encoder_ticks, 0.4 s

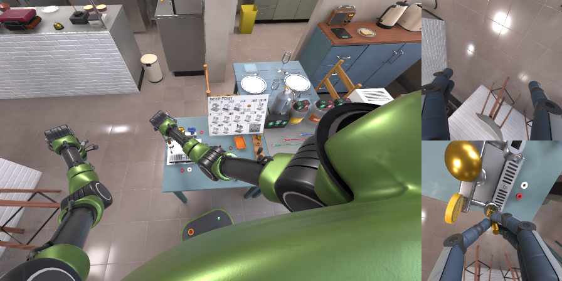R joints -24 31 59 -12 -57 -157, 650 22 999, -9 0 -100, -99 -9 9, 0, tips 0 -10 145, 12 7 146, -12 8 147. L joints 18 36 57 -13 -103 -16, 688 443 1044, 45 16 -88, -89 4 -45, 126, tips 0 75 145, 12 -74 147, -12 -74 147. Torso joints 830. Base. Head -23 60. Camera 97 -24 1819, 46 -20 -87, -40 -92 0
1771,2400,2716,1910,1403,262,0,0,-10,145,12,7,146,-12,8,147,2250,2458,2701,1904,874,1863,126,0,75,145,12,-74,147,-12,-74,147,830,0,0,2048,1781,2730

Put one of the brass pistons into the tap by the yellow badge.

1770,2406,2663,1900,1448,277,0,0,-5,143,12,4,145,-12,3,145,2250,2458,2701,1904,874,1863,126,0,75,145,12,-74,147,-12,-74,147,830,0,0,2048,1781,2730
